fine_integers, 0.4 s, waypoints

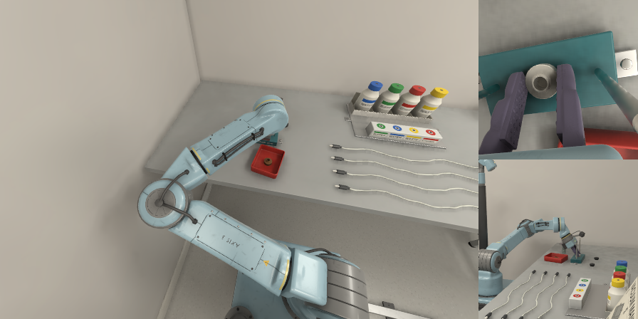R 498 198 38, 56 1 -83, 0 -100 -1, 26. Camera 12 200 489, 60 12 -79, 20 -98 0
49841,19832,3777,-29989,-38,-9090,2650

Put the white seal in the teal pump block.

49861,19833,3787,-30092,-50,-8861,4150
